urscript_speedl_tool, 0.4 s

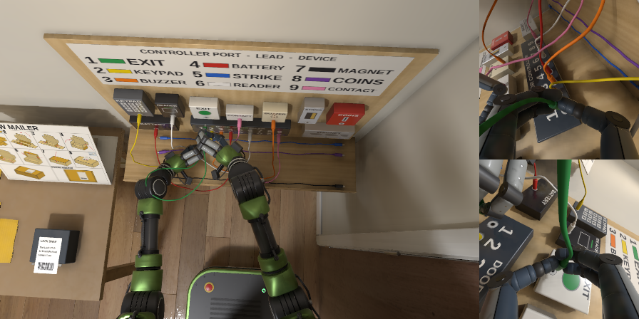R -131 1008 311, -73 7 68, -41 -84 -35, 0, tips 0 -8 128, 12 3 129, -12 11 129. L -140 1146 311, 79 7 61, -37 84 39, 0, tips 0 6 126, 12 -5 127, -12 -12 131. Base. Camera 1268, -2 98 22, 100 2 0

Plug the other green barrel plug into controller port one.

speedl(in_tool([-0.027, -0.015, 0.024, 0.03, 0.05, 0.03]), a=5) # right
rq_move(255) # right
set_thumb([0.000, 0.000, 0.000]) # right
set_index([0.000, 0.000, 0.000]) # right
set_middle([0.000, 0.000, 0.000]) # right
speedl(in_tool([-0.026, 0.016, 0.026, 0.04, -0.11, 0.05]), a=5) # left
rq_move(255) # left
set_thumb([0.000, 0.000, 0.000]) # left
set_index([0.000, 0.000, 0.000]) # left
set_middle([0.000, 0.000, 0.000]) # left
set_base([0.000, 0.000, 0.000])
